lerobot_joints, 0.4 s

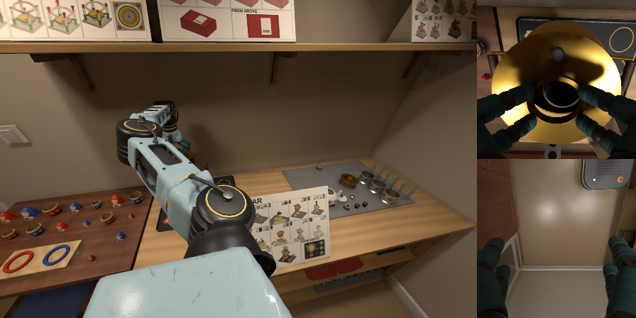R joints 25 128 -16 103 -54 94 90, 329 -477 1268, 0 0 -100, 0 100 0, 112, tips 19 -66 131, 19 66 131, -19 66 131, -19 -66 131. L joints 75 133 -95 50 -73 85 -84, -90 758 1088, -1 -1 -100, 100 0 -1, 41, tips 19 29 113, 19 -29 114, -19 -29 114, -19 29 114. Torso joints 802. Base. Head 78 36. Camera 68 87 1519, 17 79 -59, 98 -21 0
{"right_j1.pos": 24.6, "right_j2.pos": 127.7, "right_j3.pos": -16.1, "right_j4.pos": 102.7, "right_j5.pos": -53.9, "right_j6.pos": 94.3, "right_j7.pos": 90.5, "right_grip.pos": 100, "right_thumb_x.pos": 18.6, "right_thumb_y.pos": -65.9, "right_thumb_z.pos": 131.2, "right_index_x.pos": 18.6, "right_index_y.pos": 65.7, "right_index_z.pos": 131.2, "right_middle_x.pos": -18.6, "right_middle_y.pos": 65.7, "right_middle_z.pos": 131.2, "right_ring_x.pos": -18.6, "right_ring_y.pos": -65.7, "right_ring_z.pos": 131.2, "left_j1.pos": 75.4, "left_j2.pos": 133.1, "left_j3.pos": -95.2, "left_j4.pos": 50.3, "left_j5.pos": -72.6, "left_j6.pos": 85.0, "left_j7.pos": -83.9, "left_grip.pos": 37, "left_thumb_x.pos": 18.6, "left_thumb_y.pos": 28.6, "left_thumb_z.pos": 113.4, "left_index_x.pos": 18.6, "left_index_y.pos": -28.9, "left_index_z.pos": 113.9, "left_middle_x.pos": -18.6, "left_middle_y.pos": -28.9, "left_middle_z.pos": 113.6, "left_ring_x.pos": -18.6, "left_ring_y.pos": 28.8, "left_ring_z.pos": 113.7, "t1.pos": 802.3, "forward.pos": 0.0, "left.pos": 0.0, "turn_left.pos": 0.0, "pan.pos": 78.1, "tilt.pos": 35.8}

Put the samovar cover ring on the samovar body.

{"right_j1.pos": 24.6, "right_j2.pos": 127.7, "right_j3.pos": -16.2, "right_j4.pos": 102.7, "right_j5.pos": -53.9, "right_j6.pos": 94.3, "right_j7.pos": 90.5, "right_grip.pos": 100, "right_thumb_x.pos": 18.6, "right_thumb_y.pos": -65.8, "right_thumb_z.pos": 131.2, "right_index_x.pos": 18.6, "right_index_y.pos": 65.7, "right_index_z.pos": 131.2, "right_middle_x.pos": -18.6, "right_middle_y.pos": 65.7, "right_middle_z.pos": 131.2, "right_ring_x.pos": -18.6, "right_ring_y.pos": -65.7, "right_ring_z.pos": 131.2, "left_j1.pos": 76.8, "left_j2.pos": 132.9, "left_j3.pos": -96.8, "left_j4.pos": 51.8, "left_j5.pos": -73.0, "left_j6.pos": 82.5, "left_j7.pos": -82.6, "left_grip.pos": 24, "left_thumb_x.pos": 18.5, "left_thumb_y.pos": 20.4, "left_thumb_z.pos": 110.6, "left_index_x.pos": 18.6, "left_index_y.pos": -16.1, "left_index_z.pos": 108.0, "left_middle_x.pos": -18.6, "left_middle_y.pos": -15.2, "left_middle_z.pos": 106.9, "left_ring_x.pos": -18.6, "left_ring_y.pos": 15.8, "left_ring_z.pos": 107.0, "t1.pos": 802.4, "forward.pos": -0.1, "left.pos": 0.0, "turn_left.pos": 0.0, "pan.pos": 78.0, "tilt.pos": 35.8}
